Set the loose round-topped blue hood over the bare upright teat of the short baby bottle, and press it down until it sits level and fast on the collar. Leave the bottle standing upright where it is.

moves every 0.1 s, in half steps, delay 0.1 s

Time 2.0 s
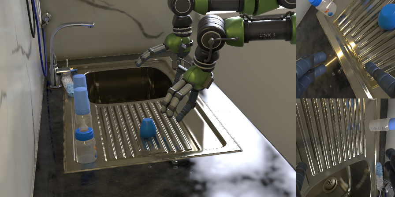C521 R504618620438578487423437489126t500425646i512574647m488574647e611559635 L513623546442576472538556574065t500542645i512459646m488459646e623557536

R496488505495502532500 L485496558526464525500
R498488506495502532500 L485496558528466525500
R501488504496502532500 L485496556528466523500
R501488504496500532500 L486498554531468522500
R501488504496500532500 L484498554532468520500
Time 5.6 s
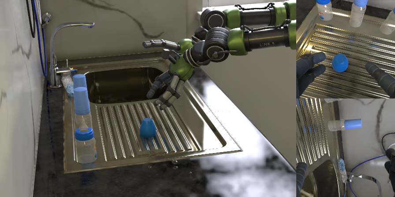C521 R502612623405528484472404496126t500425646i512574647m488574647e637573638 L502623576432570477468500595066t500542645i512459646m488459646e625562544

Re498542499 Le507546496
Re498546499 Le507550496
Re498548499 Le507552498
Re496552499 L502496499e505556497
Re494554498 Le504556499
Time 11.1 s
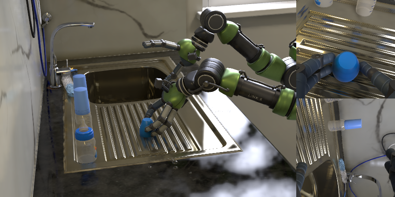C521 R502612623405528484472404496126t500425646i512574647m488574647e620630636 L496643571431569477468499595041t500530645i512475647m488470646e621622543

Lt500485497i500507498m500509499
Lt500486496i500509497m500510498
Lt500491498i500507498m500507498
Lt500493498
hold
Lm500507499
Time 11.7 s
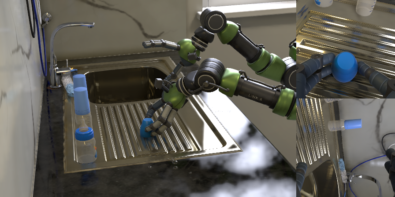C521 R502612623405528484472404496126t500425646i512574647m488574647e620630636 L496643571431569477468500595035t500526645i512475646m488472646e621622543

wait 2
L501482498
L499462496
L495434490500500500500
L489412482
L476400463501502498500
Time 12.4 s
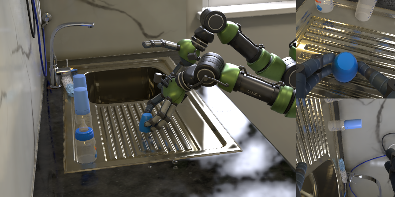C521 R502612623405528484472404496126t500425646i512574647m488574647e620630636 L495635570431569477468500595035t500526645i512475646m488472646e619621543

L464398447
L449406428
L440418415
L433434403500502500500
L430446399
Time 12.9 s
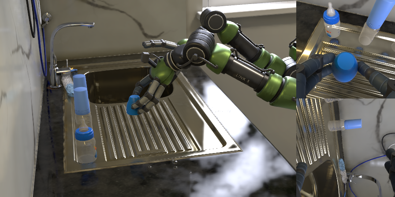C521 R502612623405528484472404496126t500425646i512574647m488574647e620630636 L485618556432570478469500595035t500526645i512475646m488472646e607613539

L438460408
L448470424
L469482451
L485490474
hold
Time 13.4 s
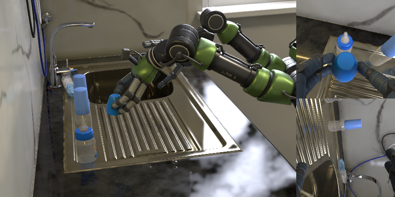C521 R502612623405528484472404495126t500425646i512574647m488574647e620630636 L475612543432570478469500595035t500526645i512475646m488472646e599606534

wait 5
L502500501
hold
hold
L502498501
hold
hold
L481488494
L458478485498500499500t500494499m500508498
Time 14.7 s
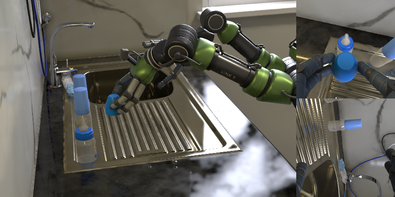C521 R502612623405528484472404495126t500425646i512574647m488574647e620630636 L475612543432570478469500595035t500526645i512475646m488472646e598606534

L434472478
L422474474
L416488473
L420504474501500498500t500491498i500507499m500508498
L442526478t500490497i500508498m500509497
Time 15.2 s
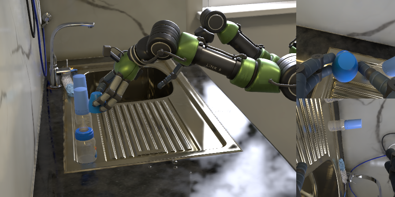C521 R502612623405528484472404495126t500425646i512574647m488574647e620630636 L461609538432570478469501595036t500526645i512475646m488473646e586591532

L465544485t500489497m500510497
L485552493i500508498
L497548497t500491498i500507498m500508498
L502536499t500493499i500505499m500506499
L504526499
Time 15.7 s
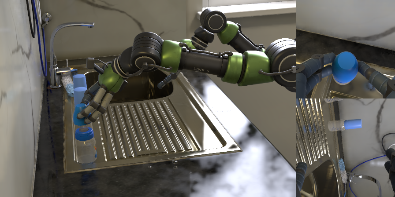C521 R502612623405528484472404495126t500425646i512574647m488574647e620630636 L454616536433571478469501595035t500526645i512476646m488473646e583586531

Lt500492498
L502506501498500499500
hold
hold
hold
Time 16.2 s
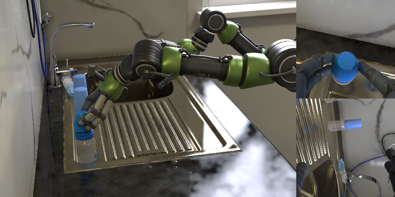C521 R502612623405528484472404495126t500425646i512574647m488574647e620630636 L454620536433571477469502595037t500527645i512475646m488472646e584586531

hold
L504498499
hold
L507500498
L505504497
L505510497
L504516499
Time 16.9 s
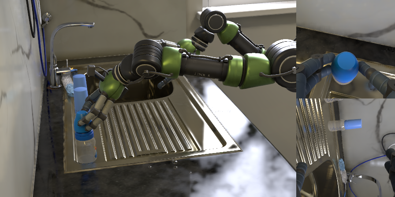C521 R502612623405528484472404495126t500425646i512574647m488574647e620630636 L454621536433571477469502595037t500527645i512475646m488472646e584587531

L502520499501500496500
L502518499502500494500
L502512499
Lt500491498i500508498m500510497
Lt500489497i500509498m500511497
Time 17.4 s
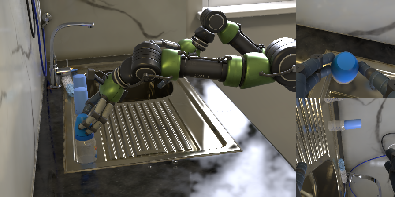C521 R503612623405528484472404496126t500425646i512574647m488574647e620630636 L454623536434572477469502595037t500527645i512474646m488472646e583585531

Lt500488497i500510498m500512497
hold
L504510499t500491498i500507498m500509498
L504504499499500502500t500497499i500502499m500503499
L506500500499500504500t500501500i500499500m500499500
Lt500502500i500498500m500498500
L504496499t500503500i500497500m500497500
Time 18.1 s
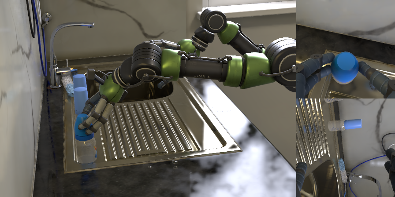C521 R502612623405528484472404495126t500425646i512574647m488574647e620630636 L454623536433571477469501595040t500528645i512473646m488470646e584587531

L504484501499502502500
L502470501t500502500i500498500m500498500
L501452504t500502500i500497500m500501500
L496440507501500502500
L489434515m500501500
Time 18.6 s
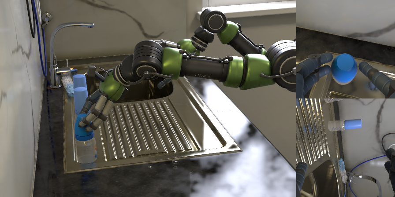C521 R502612623405528484472404495126t500425646i512574647m488574647e620630636 L454619536432570478470502595045t500531645i512470646m488468646e584586531

L482438524501500502500
L476456530501500502500
L476478530m500499500
L483492522m500499500
Lm500499500
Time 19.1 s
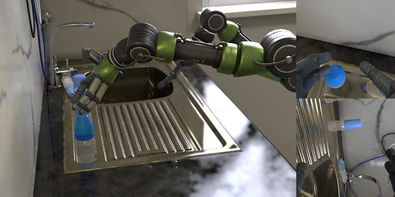C521 R502612623405528484472404496126t500425646i512574647m488574647e620630636 L450610541432570478470500595046t500532645i512469646m488469646e580578533

Lm500500501
L504498501
hold
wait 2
L504516499
L504532501
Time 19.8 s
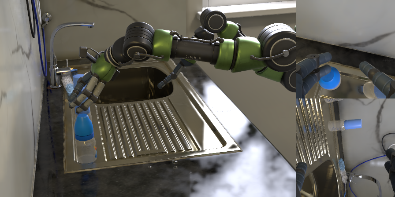C521 R502612623405528484472404496126t500425646i512574647m488574647e620630636 L449610542431569478470500595047t500532645i512469646m488469647e579577534

L504546499
L506552502
L508562502
L508570502
L510570503m500499502
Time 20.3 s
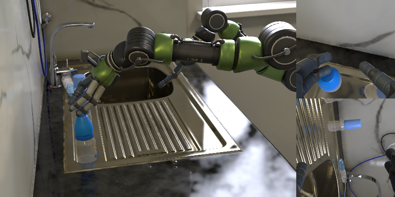C521 R503612623405528484473404496126t500425646i512574647m488574647e620630636 L449612542429567476470502595046t500532645i512469646m488469645e579575534

hold
Lm500498504
hold
Lm500498505
hold
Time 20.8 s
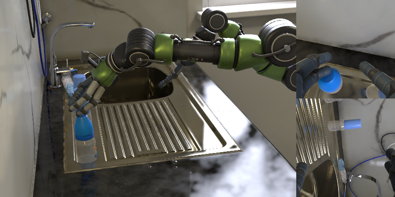C521 R503612623405528484473404496126t500425646i512574647m488574647e620630636 L448612542429566475470504595046t500532645i512469646m488469644e578575534

L510568501m500498505
L508574500m500497505
L506576500m500497505
hold
Lm500497506
hold
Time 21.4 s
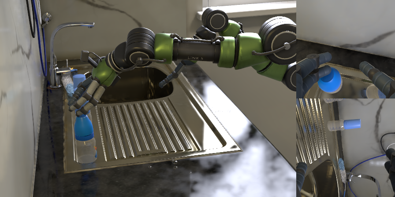C521 R504611623405527484473404496126t500425646i512574647m488574647e620630636 L448612542429566474469504595046t500532645i512469646m488469645e578573535

L506566500
L504546499
L502528499m500496505
L501512496m500496505
L501498496
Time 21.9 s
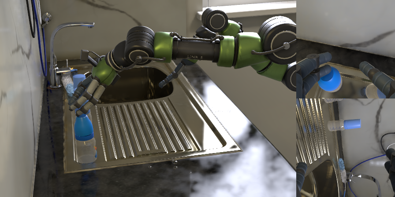C521 R503612623405528484473404496126t500425646i512574647m488574647e620630636 L448612543431568475469504595047t500532645i512469646m488468648e578574535

L502488494
R502498499 L511484499m500497501
L526488504
L533490508m500500498
Lm500502496
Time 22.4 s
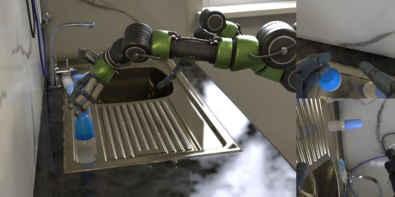C521 R502612623405528484472404495126t500425646i512574647m488574647e620630636 L449611542432570478470501595048t500532645i512469646m488465651e579576534

L516496503m500503496
hold
hold
hold
L504516499
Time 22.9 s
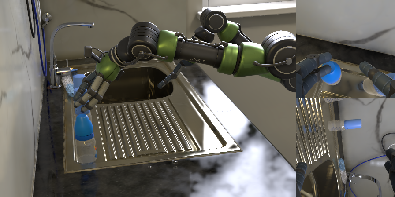C521 R502612623405528484472404496126t500425646i512574647m488574647e620630636 L452610543431570478470500595046t500532645i512469646m488469646e581582534

L506532502
L508548502
L510552503
L510564503m500500501
L511572503
